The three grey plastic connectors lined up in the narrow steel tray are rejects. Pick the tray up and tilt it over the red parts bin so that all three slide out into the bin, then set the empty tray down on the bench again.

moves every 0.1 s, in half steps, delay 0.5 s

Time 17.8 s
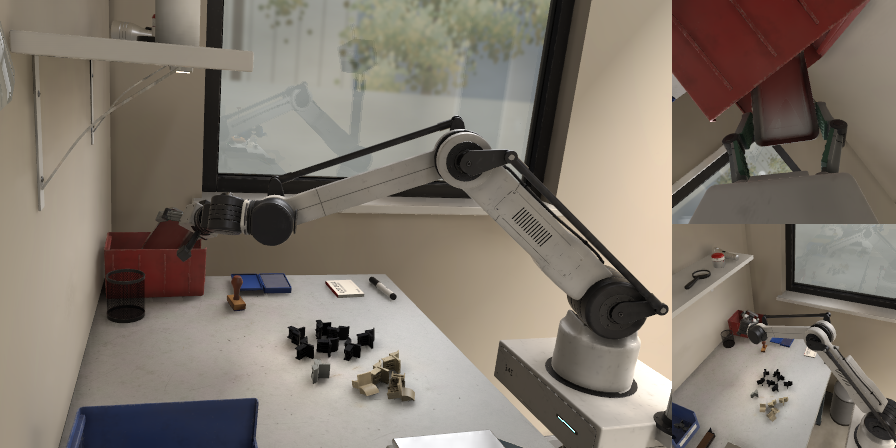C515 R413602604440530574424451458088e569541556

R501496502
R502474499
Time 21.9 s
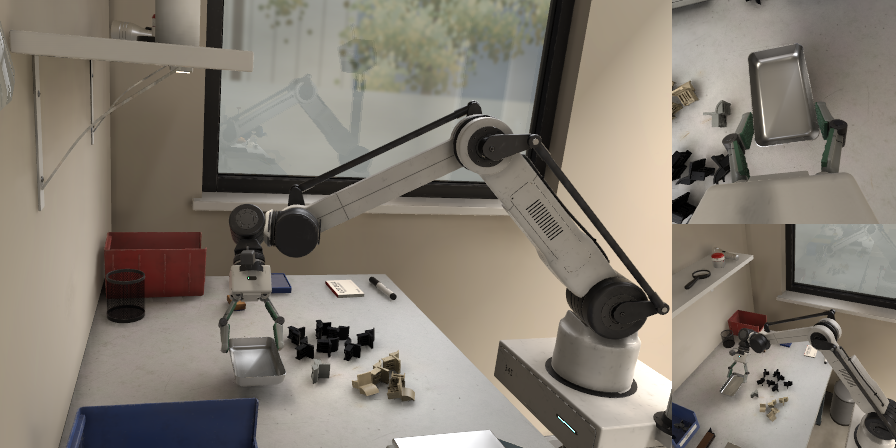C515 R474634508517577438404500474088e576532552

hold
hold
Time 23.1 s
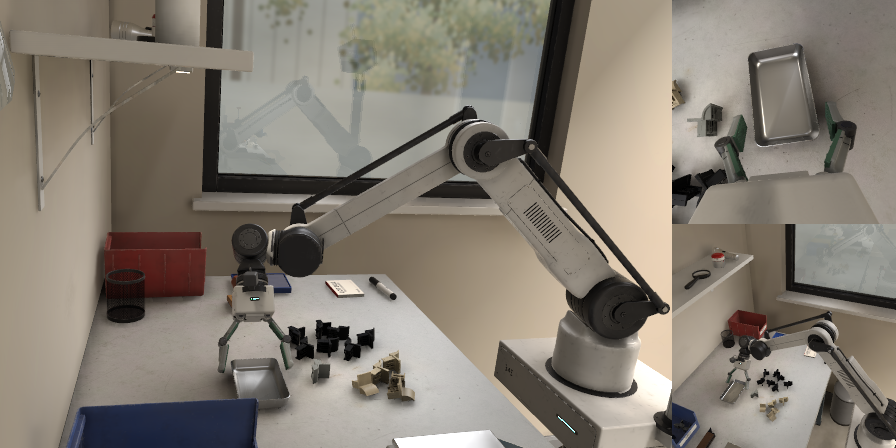C515 R475640507517577438404500474110e574534551

R495432516
R493420523
R493412528
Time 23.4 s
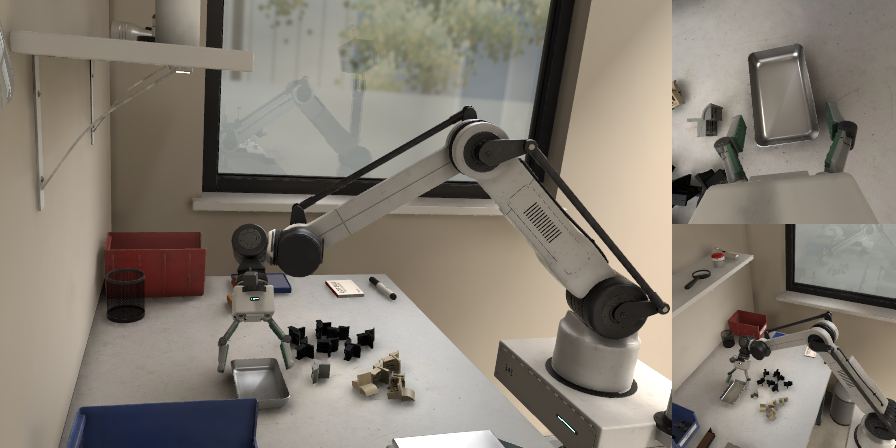C515 R475640506517577438404500474110e574534551

R492414532
R491420535
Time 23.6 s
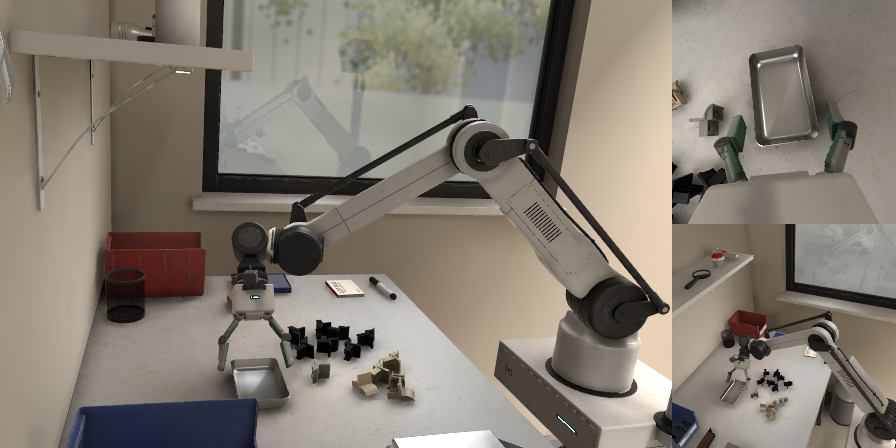C515 R475638507517577438404500474110e576533551

R492434532
R493446528
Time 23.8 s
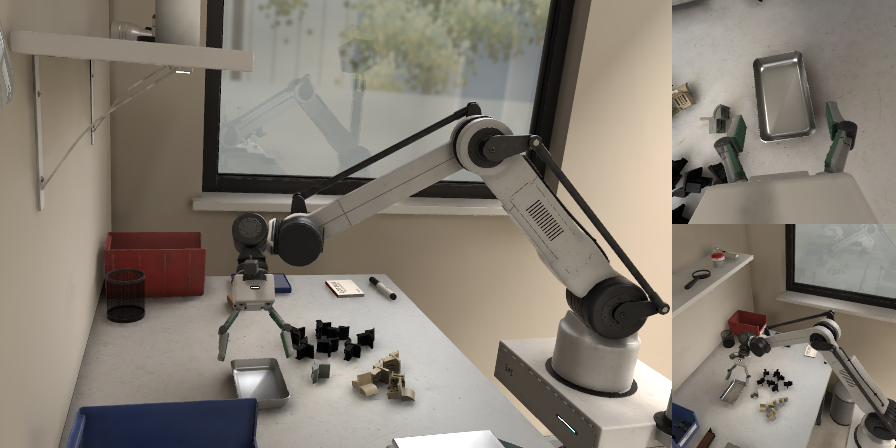C515 R474632508517577438404500474110e578530552

R494462521
R496478512
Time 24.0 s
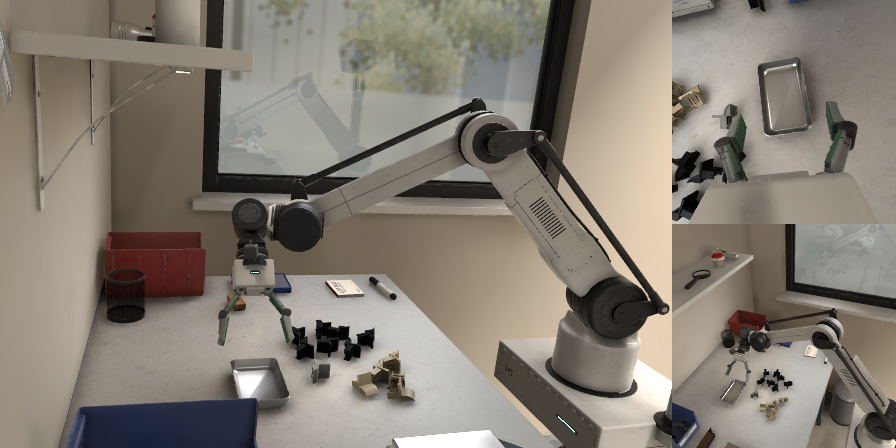C515 R474624511517577438404500474110e580528553

hold
hold
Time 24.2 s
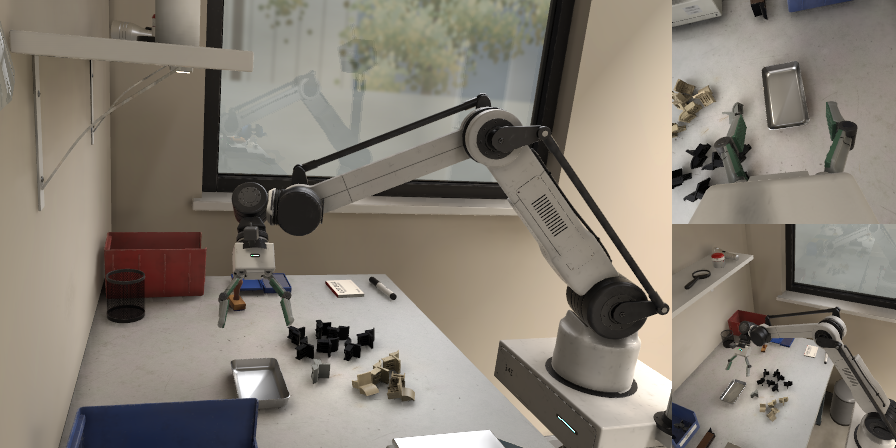C515 R473617514517577438404500474110e582527554

R500500500
hold
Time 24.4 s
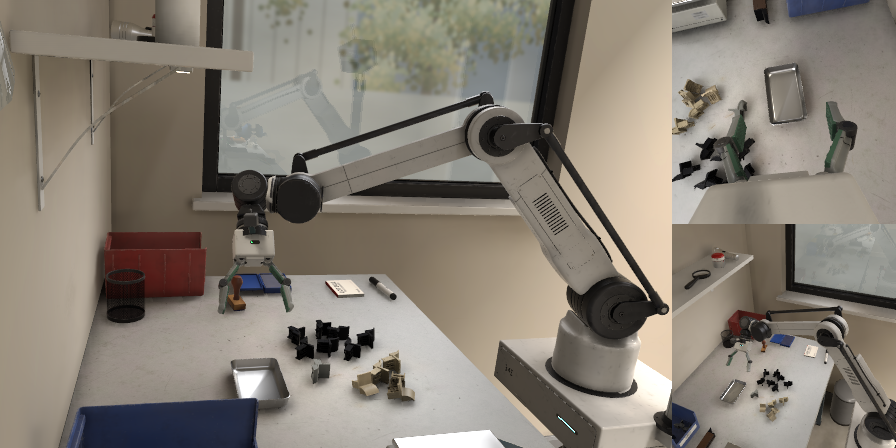C515 R472613516517577438404500474110e583526555

hold
hold
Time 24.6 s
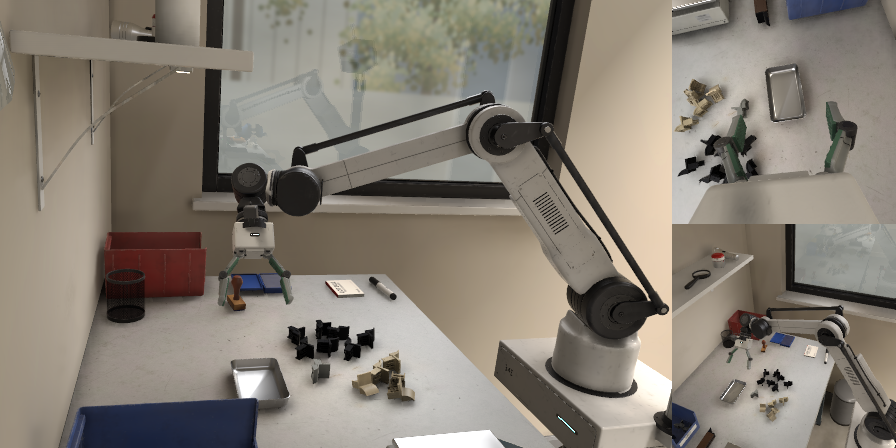C515 R472611517517577438404500474110e583526555

hold
hold
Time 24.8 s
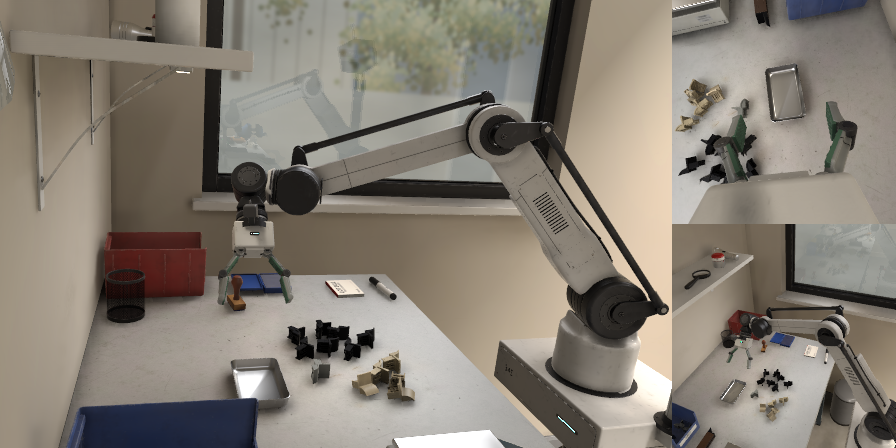C515 R472611517517577438404500474110e583526555

hold
hold
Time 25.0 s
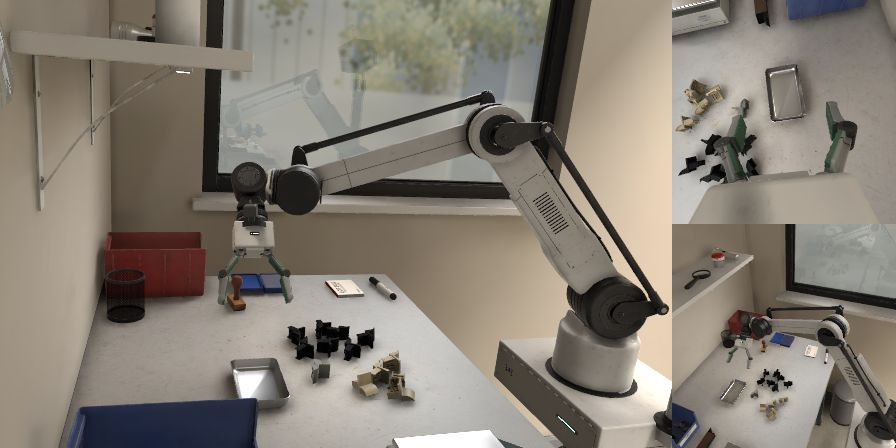C515 R472611517517577438404500474110e583526555

hold
hold
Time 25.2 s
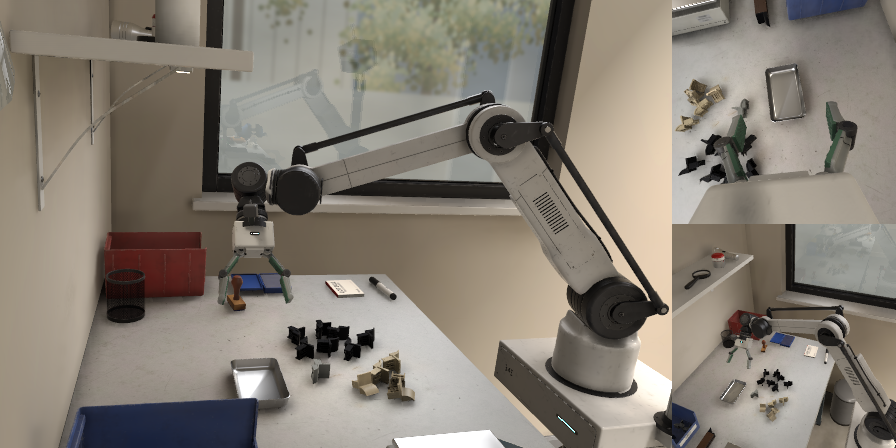C515 R472611517517577438404500474110e583526555

hold
hold
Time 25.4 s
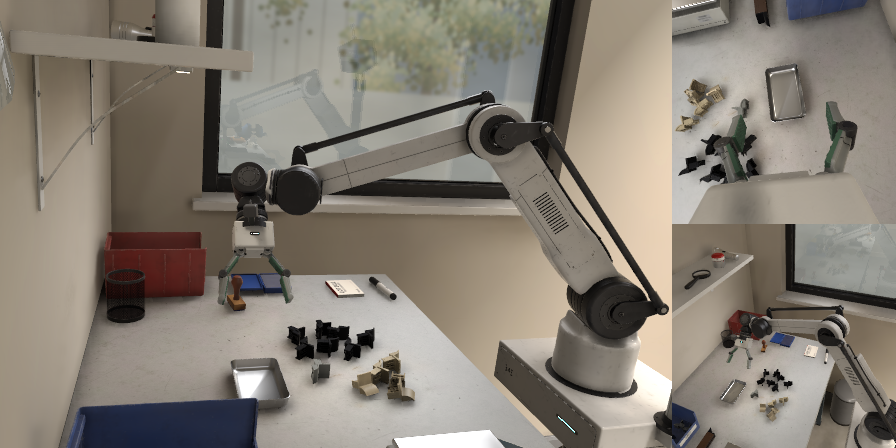C515 R472611517517577438404500474110e583526555

done
